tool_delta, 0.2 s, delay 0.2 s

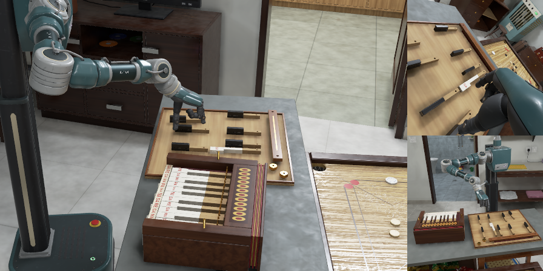R -25 829 1562, 4 100 -2, 92 -3 40, 52, tips 15 2 127, 15 95 126, 6 43 74, -10 41 66, -22 39 60. Base. Camera 960, 1 49 87, 100 -2 0

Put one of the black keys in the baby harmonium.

R524496501499499533502t500497498i500495499m500500500r500499500l500501500 B500500500
